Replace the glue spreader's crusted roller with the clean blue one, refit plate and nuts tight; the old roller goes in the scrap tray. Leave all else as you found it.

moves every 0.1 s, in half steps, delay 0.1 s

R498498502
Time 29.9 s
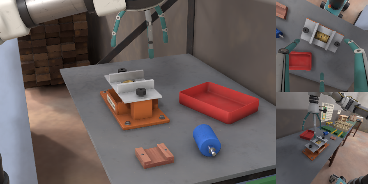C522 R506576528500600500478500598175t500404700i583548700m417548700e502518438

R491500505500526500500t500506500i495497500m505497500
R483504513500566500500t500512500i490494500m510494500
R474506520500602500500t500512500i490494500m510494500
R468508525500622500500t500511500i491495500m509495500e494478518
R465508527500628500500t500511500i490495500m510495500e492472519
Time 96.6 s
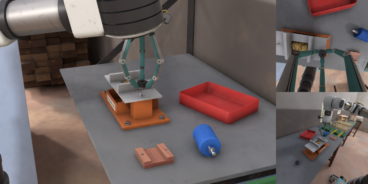C522 R505593495500600500487500401023t500483698i516511700m486510699e497522403

R561496405500584500500
R563512401500584500500
R554538412498584500500
R542564431498584500500i481491493m514494496e476532450
R528586456498586500500e485536465
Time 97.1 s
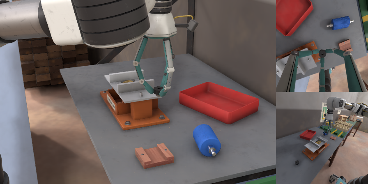C522 R517595477499600501434500425023t500482699i516510700m486510699e491525388

R514598477498586498500
R505598492498580498500
R500586500498572498500
R498568502500556498500
R496550502
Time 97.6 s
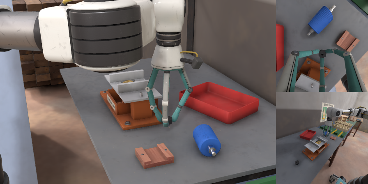C522 R520614472500600500404500472023t500483699i515511699m485510699e490533386

R498530502
R498516502500504500500
R498504502
hold
hold
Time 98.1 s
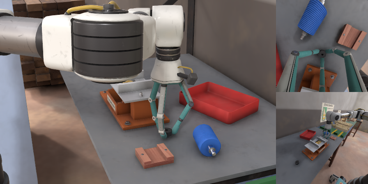C522 R520620472500600500402500482023t500483699i515511699m485510699e491536386

Rt500504499i490495497m508497498
Rt500501500i500500501m501500500
Rt500499500i501500500m499501500
Rt500498500i501501500m499501500
Rt500498500i501501499m498501500
Rt500497500i502501500m498502500
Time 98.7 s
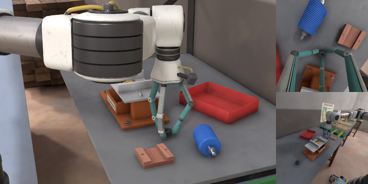C522 R520620472500600500402500482028t500480699i517512700m483511700e491536386

Rt500494500i505502500m494503500
Ri505501500
hold
hold
R498490500t500499501i501500500
R498474500
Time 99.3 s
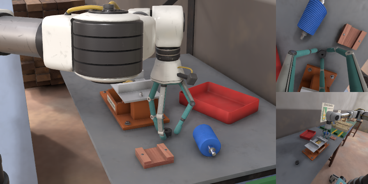C522 R520620472500600500402500482040t500474699i523514699m477514700e491536386

R498450502500506500500e495472493
R498426502500518500500
R498404504500534500500
R495390506500546500500
R490392517500552500500
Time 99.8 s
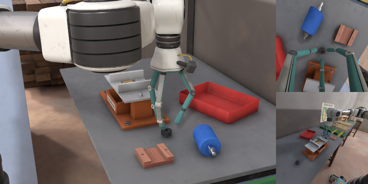C522 R520608472500600500400500493041t500473700i523514699m477514700e490528386

R483406535500556500500
R471430560500558500500e516454544
R458456585498558500500
R448476606498558500500
R441490619500558500500
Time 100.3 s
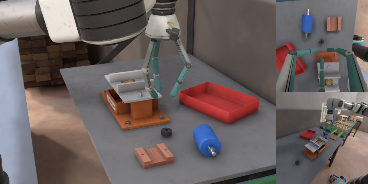C522 R515592482500600500405500532041t500473700i523514699m477514700e493519396

R439496623500558500500e535476604
R437498625502558500500e531478607
R437498625502558500500e524472613
R439498621502558500500
R444498611502558502500
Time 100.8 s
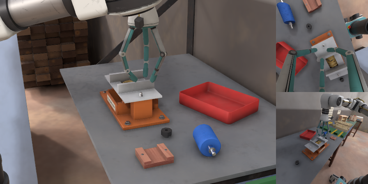C522 R503592507501600500426501567041t500473700i523514699m477514700e499514419

R449498600500558502500
R456498584500558500500
R464498569500558500500
R474498548502548498500
R484498527502530500500
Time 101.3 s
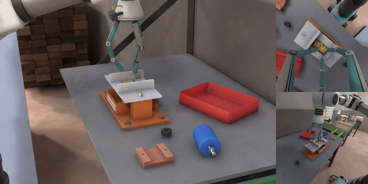C522 R494592525500600499459501591041t500473700i523514699m477514700e500511436

hold
hold
hold
hold
Rt500489501i510506501m491505501
Rt500488502i510506502m490505502
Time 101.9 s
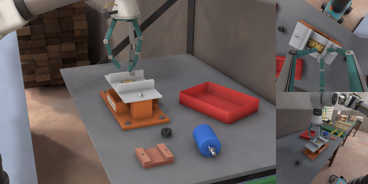C522 R493592528500600500467500595041t500473700i523514700m477514700e500511436

Rt500488501i510506501m490505501
Rt500488501i509505500m492505500
Rt500488501i508504500m493504500
Rt500488501i508504500m493504500
Rt500488500i507504499m493504499
